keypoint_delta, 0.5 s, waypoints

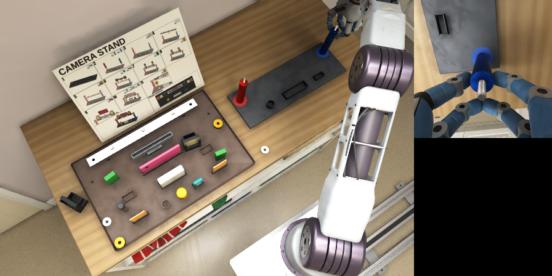R 461 961 751, 0 100 0, -46 0 89, 21, tips 18 -19 147, 18 18 146, -18 5 142, -18 -7 143. Camera 1097, 0 94 34, 100 0 0

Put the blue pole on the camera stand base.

R496500482465500516534500484t501515494i500482493m500493497r500507497
